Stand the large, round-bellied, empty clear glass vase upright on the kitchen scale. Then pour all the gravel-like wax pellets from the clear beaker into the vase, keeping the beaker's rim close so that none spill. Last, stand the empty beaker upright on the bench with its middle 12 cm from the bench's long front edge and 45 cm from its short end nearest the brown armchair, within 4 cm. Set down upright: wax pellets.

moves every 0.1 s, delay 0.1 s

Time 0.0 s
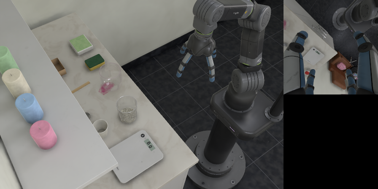C554 R546704434500600500556500417150t500414647i586500647m500586647r414500647e608689483

hold
R499500501
R497500502
R493500504
R489500506500499501500
R485501509500499502500
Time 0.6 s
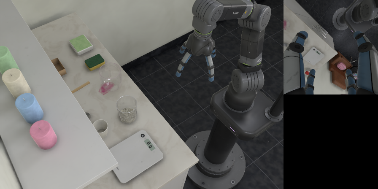C554 R545704435500600500555500417150t500414647i586500647m500586647r414500647e608688482

R480502512500499502500
R476502514501498502500
R471502515501498503500e492500493
R467503517501498503500e485502499
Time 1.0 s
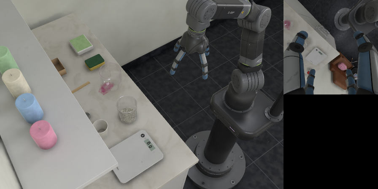C554 R538705438498600500557501418150t500414647i586500647m500586647r414500647e606688480

R463505520500498504500e480504503
R460507522501498504500e478506504
R458509522501498504500
R456511522501498504500
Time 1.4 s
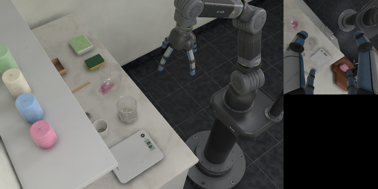C554 R526706445494600501559504419150t500414647i586500647m500586647r414500647e599690481

R454514523500497504500
R453516524500497504500
R453518525501497504500
R454520524501498504500
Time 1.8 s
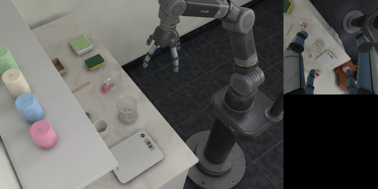C554 R510711453490599501561507421150t500414647i586500647m500586647r414500647e588694485

R454521524501498504500
R455523523
R456524523501499503500
R457526522500499503500
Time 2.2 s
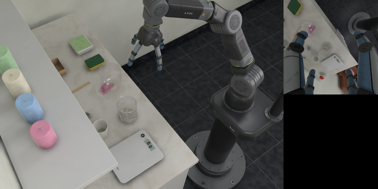C554 R495718461486599501563510423150t500414647i586500647m500586647r414500647e578700487

R458527521e475518502
R460528519500499502500
R462528517501499502500
R465528515
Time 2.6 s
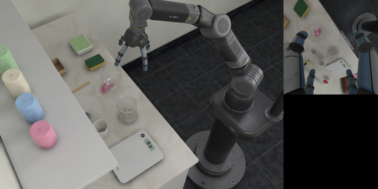C554 R479729469484599501564511424150t500414647i586500647m500586647r414500647e569707487

R467528514
R470527512
R472526512
R475526511
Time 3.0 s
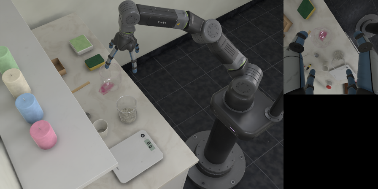C554 R468738473483599501564512424150t500414647i586500647m500586647r414500647e561714486

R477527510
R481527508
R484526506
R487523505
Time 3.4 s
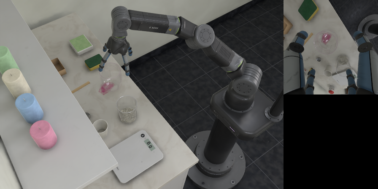C554 R462746476483599501564512424150t500414647i586500647m500586647r414500647e556720486

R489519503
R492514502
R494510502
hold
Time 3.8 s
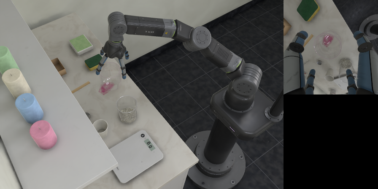C554 R458752477483599502564512424150t500414647i586500647m500586647r414500647e554722486

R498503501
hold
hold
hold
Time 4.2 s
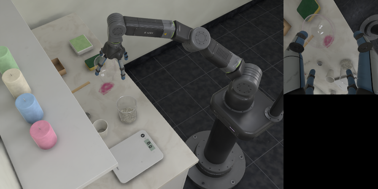C554 R458753477483598502564512424150t500414647i586500647m500586647r414500647e554723486

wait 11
R499499501
R498499503500500501500
R498499505500501502500
R497498508
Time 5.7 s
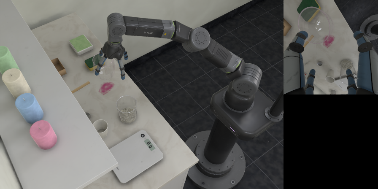C554 R457753478482598502564513424150t500414647i586500647m500586647r414500647e554723486

R497497509501502502500
R496498510501502503500
R495498512501502503500e504496502
R494498514501502504500
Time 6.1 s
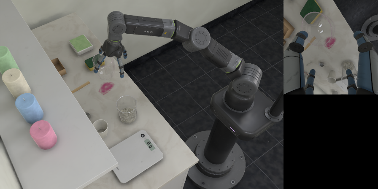C554 R456752481479598503561516423150t500414647i586500647m500586647r414500647e555722488

R492499515501502504500
R491499516501503504500
R490500517500503504500
R489500518500503504500
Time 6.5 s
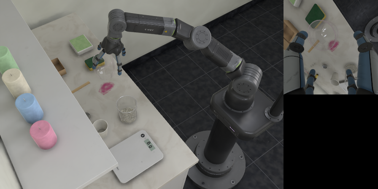C554 R453752486475597504559518421150t500414647i586500647m500586647r414500647e554723488

R489502520500503504500
R488504520500503504500
R489505519500503503500
R490507516
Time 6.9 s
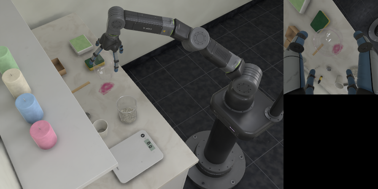C554 R449752492471596505555521419150t500414647i586500647m500586647r414500647e553725488

R492509511500501502500
R493512506
R495516504
R495519502
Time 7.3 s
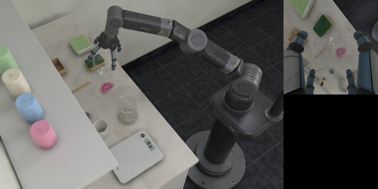C554 R447756496469595505554522418150t500414647i586500647m500586647r414500647e552728489

R496520502
R496520500
R497519500
R498517500
